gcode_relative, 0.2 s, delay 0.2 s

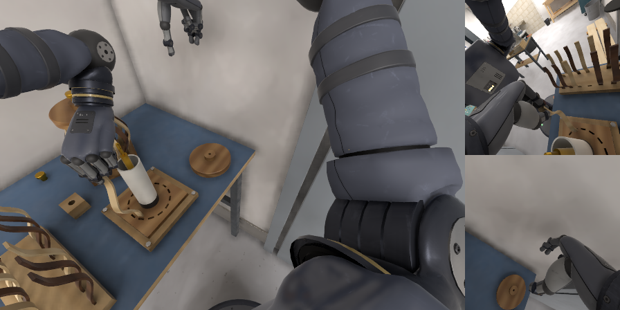R 625 -292 383, 0 0 -100, 34 -94 0, 72, tips 15 3 125, 24 90 126, 7 90 125, -10 40 66, -21 39 59. L 460 5 246, -6 6 -100, 79 -61 -8, 0, tips 17 -38 124, 19 -52 126, 6 -45 63, -10 -43 56, -22 -41 51. Base. Camera 113 -49 569, 53 -42 -73, -62 -79 0

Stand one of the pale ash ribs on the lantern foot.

T2 G91 G1 X-0.8 Y0.5 Z-3.0
